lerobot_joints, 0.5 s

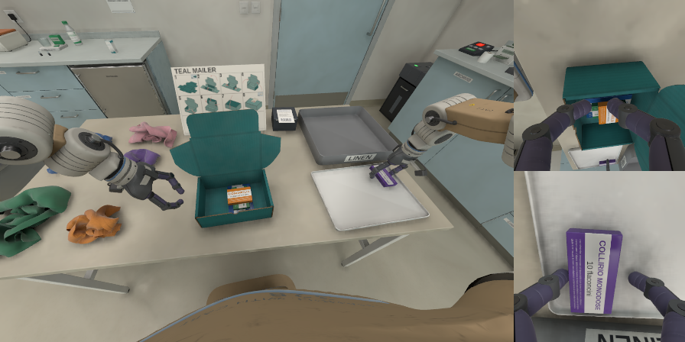R joints 91 54 -122 48 -58 21 2, 433 -584 20, 11 0 -99, 0 100 0, 64, tips 0 -41 146, 0 40 147. L joints 109 41 -117 114 -45 9 -17, 393 161 132, 10 -42 -90, 99 1 10, 16, tips 0 17 146, 0 -16 146. Torso joints 493. Base. Head -10 50. Camera 98 -15 558, 63 -11 -77, -17 -99 0
{"right_j1.pos": 91.0, "right_j2.pos": 53.6, "right_j3.pos": -121.9, "right_j4.pos": 48.2, "right_j5.pos": -57.9, "right_j6.pos": 20.8, "right_j7.pos": 1.9, "right_grip.pos": 51, "right_thumb_x.pos": 0.0, "right_thumb_y.pos": -40.6, "right_thumb_z.pos": 145.7, "right_index_x.pos": 0.0, "right_index_y.pos": 39.7, "right_index_z.pos": 146.5, "left_j1.pos": 109.5, "left_j2.pos": 41.3, "left_j3.pos": -116.7, "left_j4.pos": 113.9, "left_j5.pos": -45.4, "left_j6.pos": 8.7, "left_j7.pos": -17.0, "left_grip.pos": 13, "left_thumb_x.pos": 0.0, "left_thumb_y.pos": 16.7, "left_thumb_z.pos": 146.3, "left_index_x.pos": 0.0, "left_index_y.pos": -16.3, "left_index_z.pos": 146.2, "t1.pos": 493.5, "forward.pos": 0.0, "left.pos": 0.0, "turn_left.pos": 0.0, "pan.pos": -9.9, "tilt.pos": 50.1}

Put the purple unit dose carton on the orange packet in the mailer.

{"right_j1.pos": 91.0, "right_j2.pos": 53.6, "right_j3.pos": -121.9, "right_j4.pos": 48.2, "right_j5.pos": -57.9, "right_j6.pos": 20.7, "right_j7.pos": 1.9, "right_grip.pos": 25, "right_thumb_x.pos": 0.0, "right_thumb_y.pos": -26.9, "right_thumb_z.pos": 144.4, "right_index_x.pos": 0.0, "right_index_y.pos": 22.8, "right_index_z.pos": 144.5, "left_j1.pos": 109.5, "left_j2.pos": 41.4, "left_j3.pos": -116.7, "left_j4.pos": 113.9, "left_j5.pos": -45.4, "left_j6.pos": 8.7, "left_j7.pos": -17.0, "left_grip.pos": 13, "left_thumb_x.pos": 0.0, "left_thumb_y.pos": 16.6, "left_thumb_z.pos": 146.3, "left_index_x.pos": 0.0, "left_index_y.pos": -16.9, "left_index_z.pos": 146.3, "t1.pos": 493.5, "forward.pos": 0.0, "left.pos": 0.0, "turn_left.pos": 0.0, "pan.pos": -9.9, "tilt.pos": 50.1}
